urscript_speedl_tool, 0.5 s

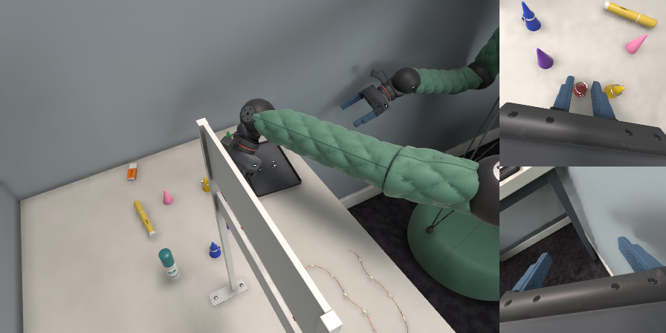R 314 766 986, -85 48 -20, -16 12 98, 110. L -108 672 576, -48 76 -43, -65 3 76, 29. Camera 1506, -4 71 70, 100 5 0

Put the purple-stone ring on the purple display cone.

speedl(in_tool([0.000, 0.000, 0.000, 0.00, 0.00, 0.00]), a=5) # right
rq_move(0) # right
speedl(in_tool([0.027, -0.003, -0.062, 0.04, -0.02, -0.06]), a=5) # left
rq_move(188) # left
